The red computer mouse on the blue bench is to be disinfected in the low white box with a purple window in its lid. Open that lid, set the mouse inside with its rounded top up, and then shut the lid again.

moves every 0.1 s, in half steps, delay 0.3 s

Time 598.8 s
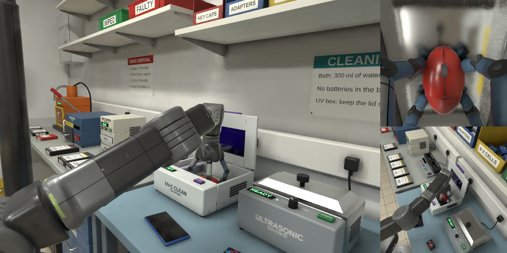C510 R518587464498600508600502493074t500455646i544501646m502545646r456499646e490527372

R489390490506506497500
R486388486515516492500
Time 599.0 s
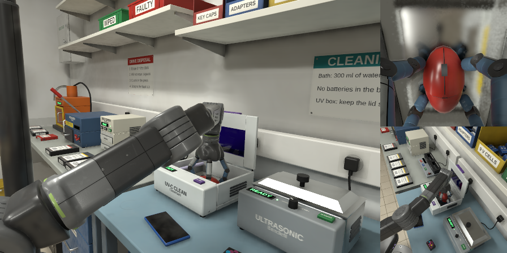C510 R517584464498600508600502493081t500451646i547500646m501548646r452499646e489526373

R482398483522524489500i500500501e487418432
R480418483526530485500i500500501
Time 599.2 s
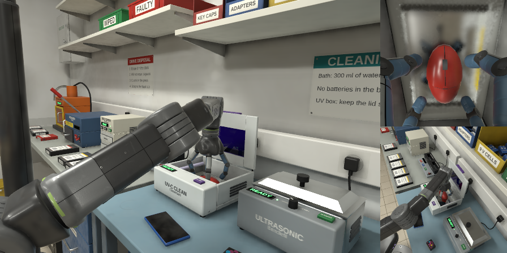C510 R517576464499600509600502492087t500448646i551500646m501551646r449500646e487522372

R480434485526530485500
R482444483528532486500
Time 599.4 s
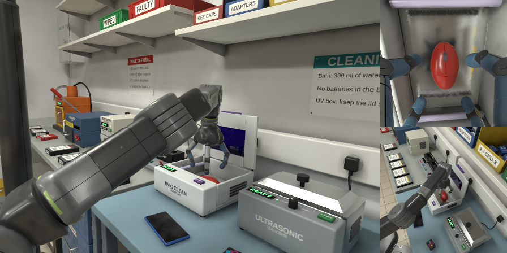C510 R516566463502599514599500487087t500448646i552500646m500551646r448500646e487515366

R482448485528532486500
R482450485528532486500
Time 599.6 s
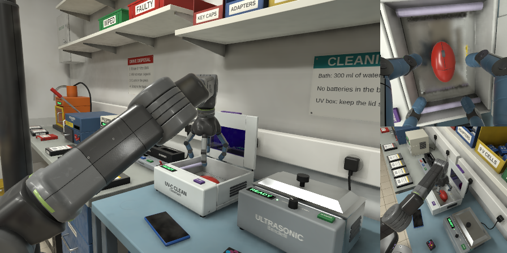C510 R514559462508597521597497478087t500448646i552500647m500551646r448500646e485508359

R482454485526530485500
R486460488522524487500
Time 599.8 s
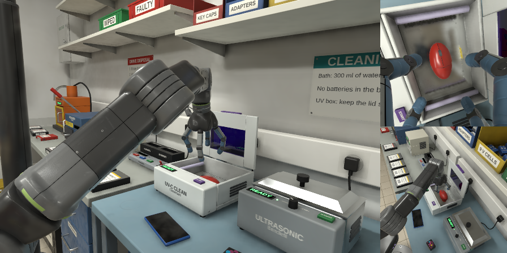C510 R513554460515595528595495468087t500448646i552500647m500551646r448500646e483502352

R489468490518518490500
R493482495511512495500
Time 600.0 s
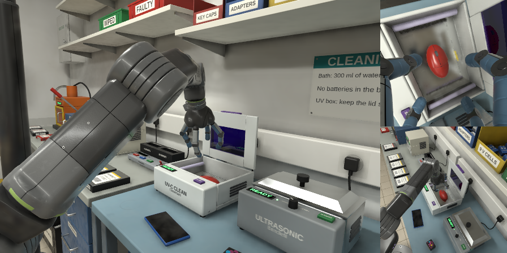C510 R511550459522591534591494459087t500448646i552500647m500551646r448500646e479497347

hold
hold
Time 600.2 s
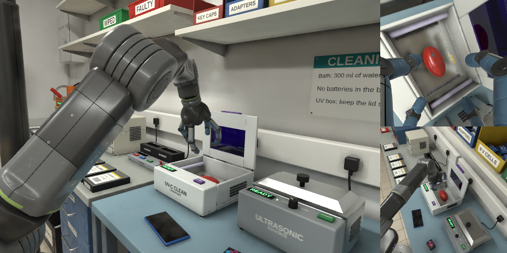C510 R510547458528588538587493452087t500448646i552500647m500551646r448500646e475493344

hold
Rt500499500i501500500m500501500r499500500
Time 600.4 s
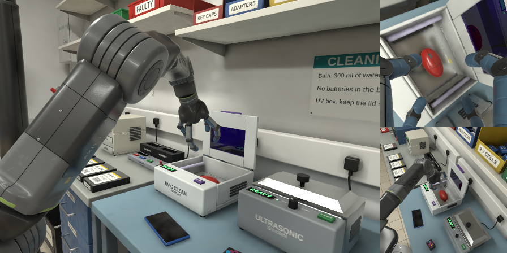C510 R510545458531586540585494448087t500448646i552500647m500551646r448500646e474492343

Rt500495502i509500501m500506502r490500502
Rt500485503i526500500m500517503r471500500
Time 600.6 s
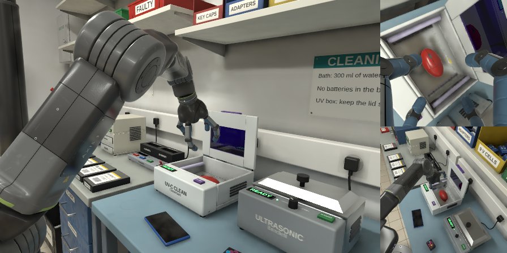C510 R510545458531586540585494448087t500448646i552500647m500551646r448500646e473492343

Rt500474502i542500495m500527502r457500495
Rt500475499i546500487m500528498r455500487
Rt500481497i536500485r466500485
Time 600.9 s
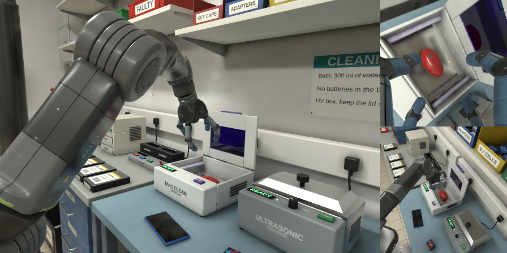C510 R510545458531586540585494448099t500443648i561500648m500557648r438500648e474492343

Rt500490497i520500489r482500489
Rt500495499i510500493r489500492
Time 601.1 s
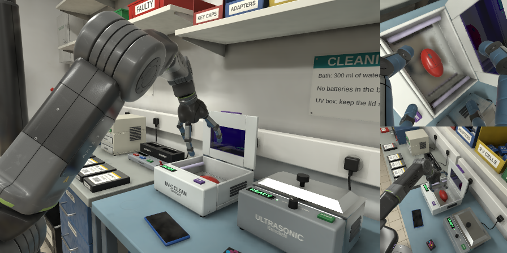C510 R510545458531586540585494448136t500424649i590500644m500576649r409500644e474492343

Ri507500494r493500494
hold
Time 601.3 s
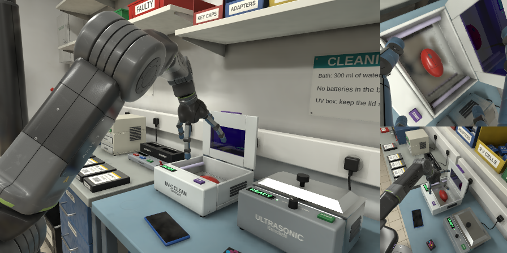C510 R510545458531586540585494448150t500416647i608500635m500584647r393500635e474492343

R506494503502502498500t500507500m500495500
R514478512506506497500t500512500m500490500
